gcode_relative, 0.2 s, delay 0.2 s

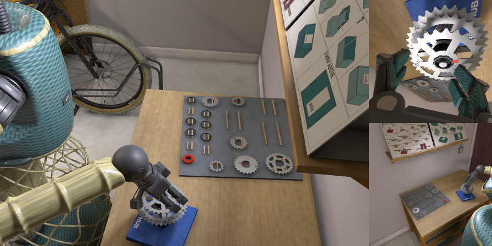R 632 -342 166, 32 35 -88, -75 66 -1, 83. Camera 766 -997 1044, -10 73 -67, 99 15 1

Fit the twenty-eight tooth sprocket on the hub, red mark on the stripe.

G91 G1 X0.0 Y0.3 Z-8.2 A0.0 B0.0 C0.0 S73.8
